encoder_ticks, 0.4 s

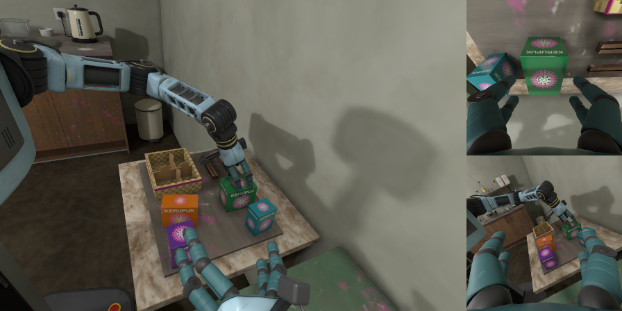R joints 38 37 -16 80 -57 92 -140, 503 -162 1055, -10 98 -16, 93 4 -36, 112, tips 19 -66 131, 19 66 131, -19 66 131, -19 -66 131. L joints 74 41 -81 91 -121 80 157, 587 204 892, 34 10 -93, -27 96 0, 86, tips 19 51 131, 19 -51 131, -19 -50 131, -19 50 131. Torso joints 682. Base. Camera 452 -352 1360, 16 80 -57, 99 -13 10
2477,2470,1862,2956,1398,3094,459,112,19,-66,131,19,66,131,-19,66,131,-19,-66,131,2891,2511,1126,3080,666,2958,3830,86,19,51,131,19,-51,131,-19,-50,131,-19,50,131,682,0,0,2048

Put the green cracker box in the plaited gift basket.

2477,2470,1862,2956,1398,3094,458,112,19,-66,131,19,66,131,-19,66,131,-19,-66,131,2860,2504,1112,3058,642,2920,3833,86,19,51,131,19,-51,131,-19,-51,131,-19,51,131,682,0,0,2048
